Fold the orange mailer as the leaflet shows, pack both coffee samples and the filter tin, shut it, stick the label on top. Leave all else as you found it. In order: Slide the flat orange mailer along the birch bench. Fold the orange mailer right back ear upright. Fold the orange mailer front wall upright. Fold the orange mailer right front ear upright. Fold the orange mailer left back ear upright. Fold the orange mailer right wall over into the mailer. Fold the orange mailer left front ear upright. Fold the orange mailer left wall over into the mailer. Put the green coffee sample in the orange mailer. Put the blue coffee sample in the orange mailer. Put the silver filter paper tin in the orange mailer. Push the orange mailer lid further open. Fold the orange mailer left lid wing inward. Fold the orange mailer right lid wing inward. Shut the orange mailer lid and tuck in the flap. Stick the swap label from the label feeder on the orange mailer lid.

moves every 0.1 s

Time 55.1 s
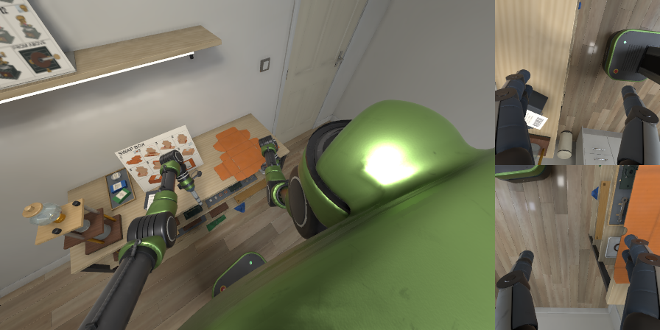C555 R539723392500600500437500577126t500425646i512574647m488574647e533646321 L429701349500600500563500423126t500575645i512426647m488426647e435622280

R500499499t500501500i500499500m500499500 L500499498t500499500i500501500m500501500
R487501497500495502500t500509500i500491500m500491500 L491506495503503499500t500491500i500509500m500509500
R466505496500489506500t500512500i500488500m500488500 L478516492509507498500t500488500i500512500m500512500
R447507493500483509500t500511500i500489500m500489500 L467525487513512496500t500489500i500511500m500511500
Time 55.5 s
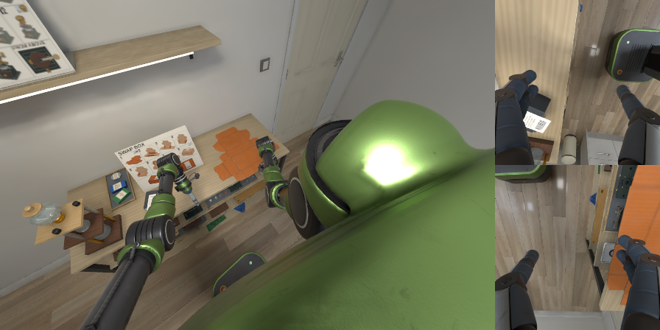C555 R532724391496600499431498572111t500435646i512563647m488563647e532646321 L424705347502600506559504419112t500565646i512436647m488436647e433623278

R437508491500479510500t500510499i500490499m500490499 L461528484515514496500t500489500i500511500m500511500
R435507489501478511500t500511500i500489500m500489500 L460527480515516497500t500489500i500511500m500511500
R434507488501478511500t500511500i500489500m500489500 L460525478515517498500t500489500i500511500m500511500
R435505488502478512500t500512500i500488500m500488500 L462523476515518500500t500489500i500511500m500511500
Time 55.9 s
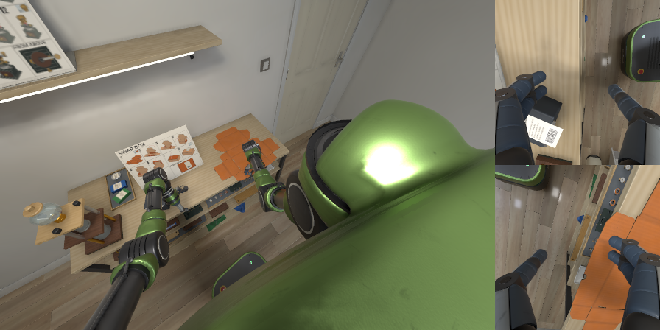C555 R509727388484599497415487551086t500448646i512551647m488551647e527647318 L411715342509597523543517411087t500552646i512449647m488449647e429632268

R434504487502478512500t500511500i500489500m500489500 L462520474515518501500t500489500i500511500m500511500
R434503486503478512500t500503500i500498500m500498500 L463518471514519502500t500499500i500501500m500501500
R434502484504479512500t500513499i500490500m500490500 L463516469513520504500t500491500i500507500m500507500
R434501483504479512500t500502500i500499500m500499500 L464515468513521505500t500496500i500504500m500504500
